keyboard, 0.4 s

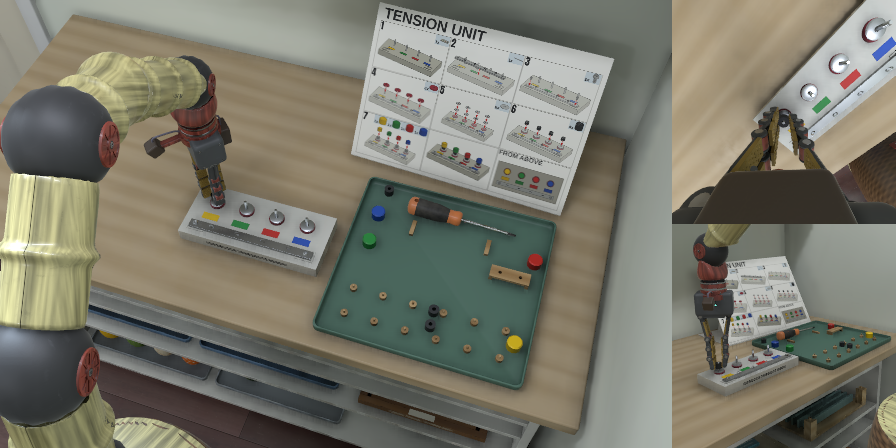R -250 1089 821, 0 100 0, 46 0 -89, 16. Camera 1153, -2 83 56, 100 3 0

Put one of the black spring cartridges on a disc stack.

> f3 x6
